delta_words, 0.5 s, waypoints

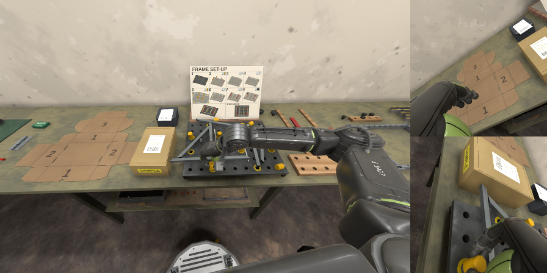R 27 496 326, 15 99 1, -87 13 47, 16, tips 16 31 123, 23 60 124, 6 64 125, -9 40 61, -21 40 56. L -473 212 120, 0 100 0, 18 0 -98, 96, tips 15 12 123, 21 -106 124, 4 -106 125, -13 -107 122, -28 -104 102. Base. Head -10 45. Camera 1391, 0 71 71, 100 0 0

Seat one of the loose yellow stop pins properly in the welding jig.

R right 6 up 15 tipnear 1 tipleft 8 close 14t500512497i499496499m500492497r499501496l500501496 L right 0 tipaway 0 B500500500 E504501
